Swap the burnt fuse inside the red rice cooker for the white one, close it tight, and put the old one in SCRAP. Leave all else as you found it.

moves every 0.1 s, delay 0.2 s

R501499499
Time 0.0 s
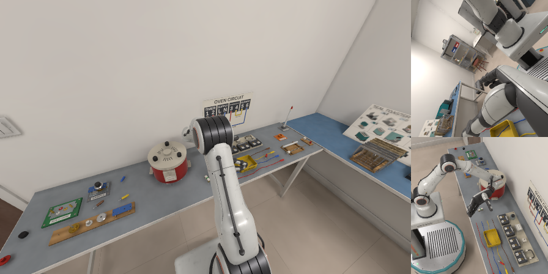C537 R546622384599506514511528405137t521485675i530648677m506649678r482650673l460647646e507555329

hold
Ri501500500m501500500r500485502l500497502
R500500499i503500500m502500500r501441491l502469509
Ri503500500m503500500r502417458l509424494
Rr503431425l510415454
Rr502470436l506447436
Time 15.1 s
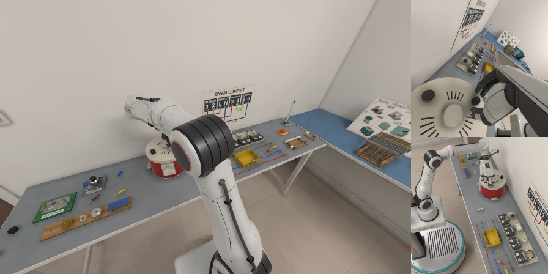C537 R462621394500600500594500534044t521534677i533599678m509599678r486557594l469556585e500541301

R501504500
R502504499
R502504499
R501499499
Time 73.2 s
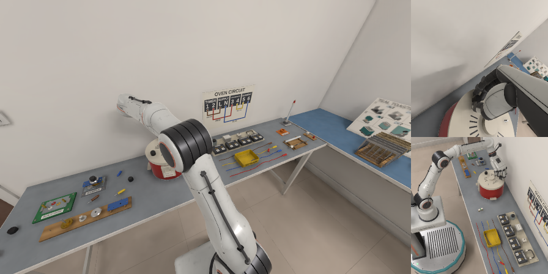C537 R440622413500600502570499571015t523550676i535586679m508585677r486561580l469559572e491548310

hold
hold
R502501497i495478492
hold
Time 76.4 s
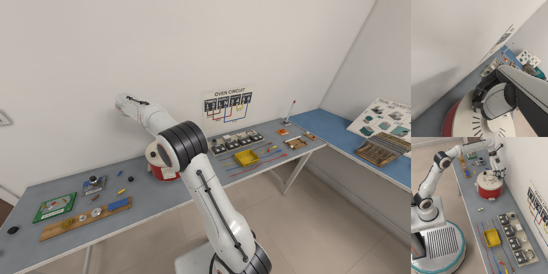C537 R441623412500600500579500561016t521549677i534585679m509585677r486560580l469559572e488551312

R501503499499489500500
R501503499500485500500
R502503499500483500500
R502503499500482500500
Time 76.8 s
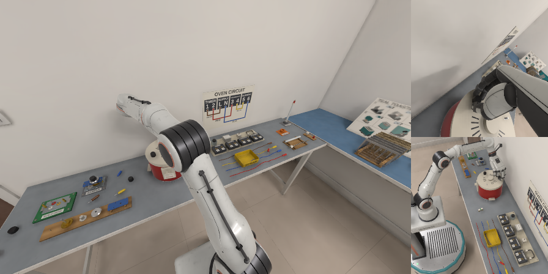C537 R440623412500600500572500570016t522549677i534585678m508585677r485560580l469559572e491548310

R502503499500481500500
R502503499500481500500
R502503499500480501500
R502504499499479501500
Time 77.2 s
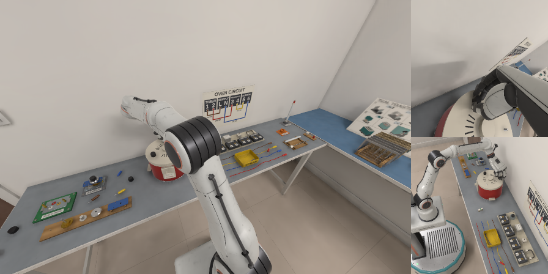C537 R441623412500600500550500586016t522548677i534585678m509585677r485560580l469559572e497543304

R502504499499479500500
R501504499500480500500
R501504499500487501500
hold
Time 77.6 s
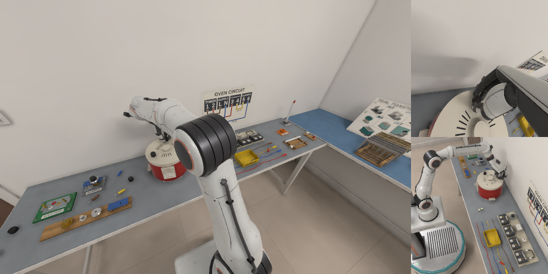C537 R441623412500600500522500597016t522548677i534585678m508585677r485560580l469559572e503539300

hold
R501501499500492500500t502530489i497485495m499487495r500501499
R501499499499483500500t502527490i498486495m500489495
R502499499499476500500t501524492i498488496m500490496
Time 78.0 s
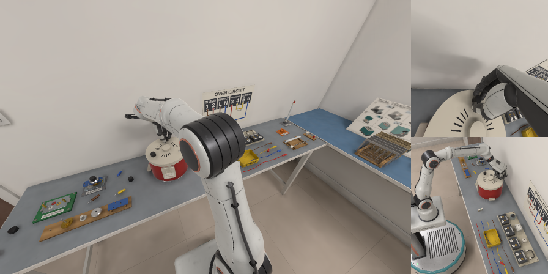C537 R441623412500600500514500599016t522548677i534585678m508585677r486560580l469559572e505538299

R502500499499471501500t501517494i498491497m500493497l500501500
R502500499500471501500t501517495
R502500499500473501500
R501500499500475501500
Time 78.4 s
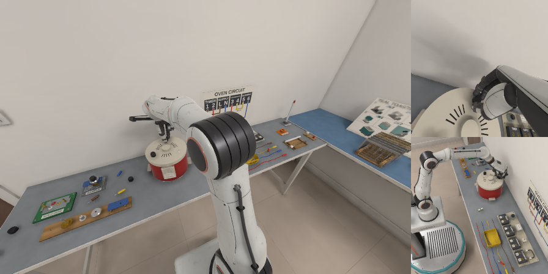C537 R441622412500600499476501597017t522548677i535586679m508585677r486561579l468560572e510537297

R501500500500475501500
R501500500500476501500
R501500500499476502500
R501499500499474502500
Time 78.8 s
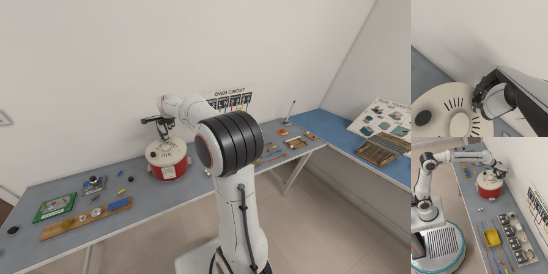C537 R441622412501600500446500584017t522548677i534586678m508585677r486561579l468560572e511537299

R501499500499473501500
R501499500500471501500
R501499500500468502500
R501499500499465502500
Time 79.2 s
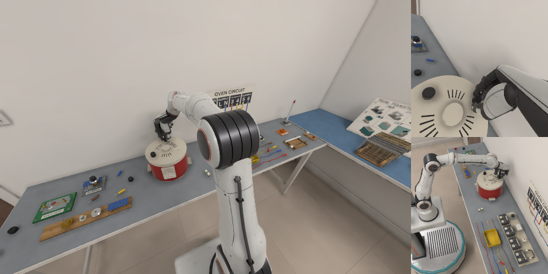C537 R441622412501600500416501554017t522548677i534586678m508585677r486561579l468560572e512540307

R501499500499463501500
R500499500499461501500
R500499500499462501500
R500499500498466500500
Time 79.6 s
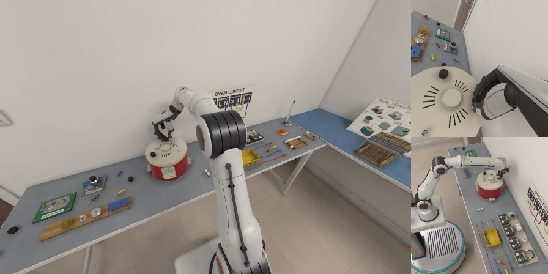C537 R441622413500600501400500505017t522548677i534586678m508585677r486561579l468560572e509549321

R500499500498474500500t500517495i499492498m500494498l501499500
R500499499499485500500t500508498i499496499m500497499
R500499499499494500500t500499500i499500500m500500499l500501500
R500499499499499500500i499501500m500501500l500501500
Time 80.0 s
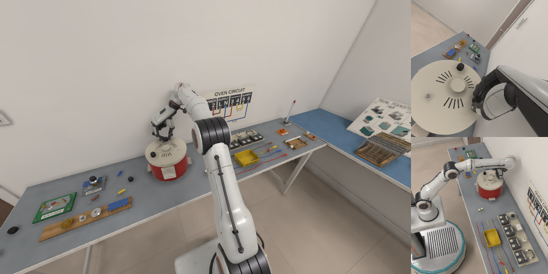C537 R441622413500600501408500461017t522548677i535586679m508585677r486561579l468560572e505560333

R500499499499502500500t500499500i500502500m500502500
R501499499500507500500t500499500i500502500m500502500
R501499499500513500500t500497500i500503500m500503500
R501499499500522500500t500493499i500506499m500506500r500499502l501498504
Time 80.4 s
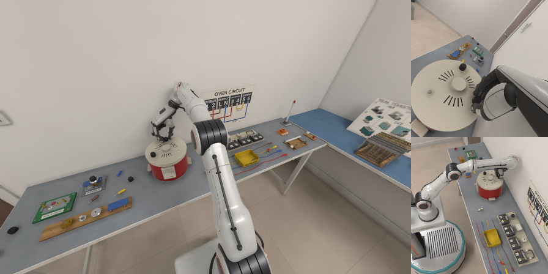C537 R441622413500600500408500460021t522545677i534588679m508587677r486561579l468560572e504561334

R501499498501531500500t500494499i500504499m501505500r500497509l501496507
R501498498501536500500r500498507l502495507
R501498498501537500500t500499500r500496506l501499505
R501499499502536500500t500501500r500497505l500501504
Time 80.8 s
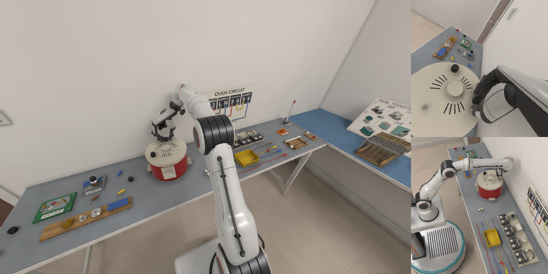C537 R441623413500600499401500490032t522540676i534593678m508593677r486559582l468558575e508552325

R501499498502535500500l500501504
R500498498502533500500i499500500r500500503
R500498499502530499500r500501502
R500498499502527499500r500501502l501499501
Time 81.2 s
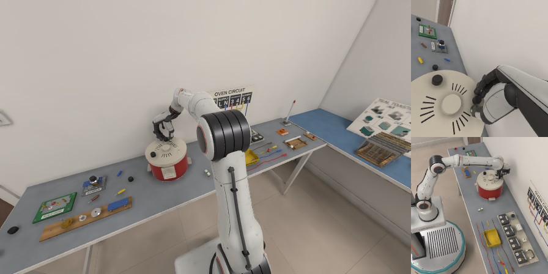C537 R441623412500600498410501543033t522539676i534593678m509593677r486555590l469557582e511541310

R501499498502525499500r500501502
R501499498502523499500l501499501
R500499499501522499500
R500499499501523499500
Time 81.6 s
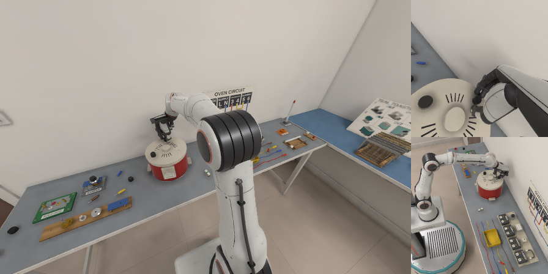C537 R441623412499600499439500579033t522540676i533593678m509593677r486557593l470556584e512537299

R500499499501523499500i501500500
R500499499501525499500
R501498500501527499500
R500498500501530498500
